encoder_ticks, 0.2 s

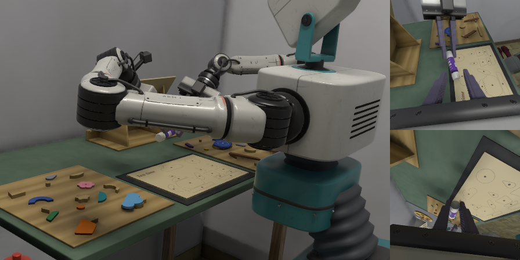R joints 101 44 -100 100 -56 51 117, 487 -32 106, 6 68 -73, -94 -20 -26, 24. L joints 93 49 -85 99 -56 63 -46, 472 64 135, 0 -71 -70, -100 0 0, 46. Torso joints 222. Camera -374 1050 469, 57 -78 -25, -79 -60 9
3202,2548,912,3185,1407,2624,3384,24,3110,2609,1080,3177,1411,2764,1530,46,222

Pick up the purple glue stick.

3204,2537,895,3181,1455,2623,3529,0,3110,2609,1080,3177,1412,2764,1530,46,222
